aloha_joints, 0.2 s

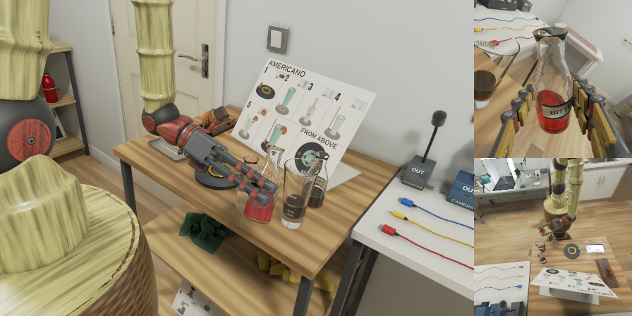R joints -11 17 35 126 -87 72 -36, 381 -201 152, 13 -94 -31, -79 -29 55, 54. Torso joints 256. Base. Camera -89 -466 535, 70 51 -50, 61 -79 6
[-0.185, 0.303, 0.619, 2.207, -1.520, 1.255, -0.622, 0.41, 0.256, 0.000, 0.000, 0.000]

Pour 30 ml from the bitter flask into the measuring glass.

[-0.130, 0.323, 0.599, 2.210, -1.577, 1.260, -0.758, 0.34, 0.256, 0.000, 0.000, 0.000]
